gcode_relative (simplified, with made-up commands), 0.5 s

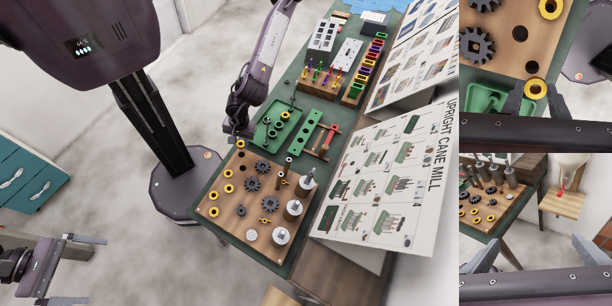R 461 -284 213, 47 67 -57, 82 -57 0, 110. L 277 245 58, 0 0 -100, -79 -61 0, 35. Base. Camera 680 18 766, -47 20 -86, 53 84 -9

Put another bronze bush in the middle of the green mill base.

T1 G91 G1 X-0.1 Y0.4 Z0.2
T2 G91 G1 X-54.4 Y79.6 Z-0.6 A-0.5 B-0.1 C7.0 S24.1
